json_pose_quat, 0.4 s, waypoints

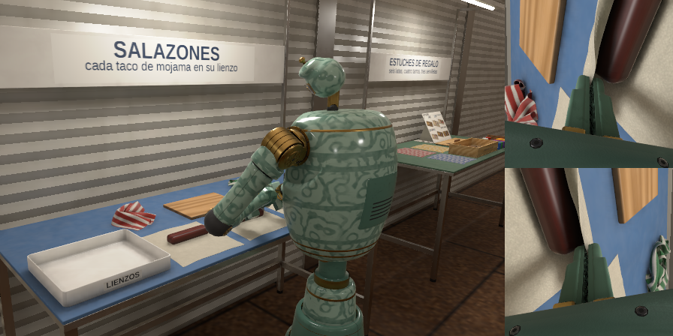R 433 -87 55, 81 1 -59, 59 2 81, 2. L 434 86 53, 81 2 -58, -58 -1 -81, 2. Base. Camera -778 1164 643, 70 -68 -24, -69 -72 2
{"right": {"position": [0.433, -0.087, 0.055], "rotation": [0.320, 0.624, 0.637, 0.321], "gripper": 0.002}, "left": {"position": [0.434, 0.086, 0.053], "rotation": [0.326, -0.635, 0.623, -0.318], "gripper": 0.002}, "base": [0.000, 0.000, 0.000]}

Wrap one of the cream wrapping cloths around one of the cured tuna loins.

{"right": {"position": [0.432, -0.086, 0.054], "rotation": [0.325, 0.621, 0.633, 0.328], "gripper": 0.001}, "left": {"position": [0.433, 0.085, 0.051], "rotation": [0.333, -0.632, 0.621, -0.323], "gripper": 0.001}}
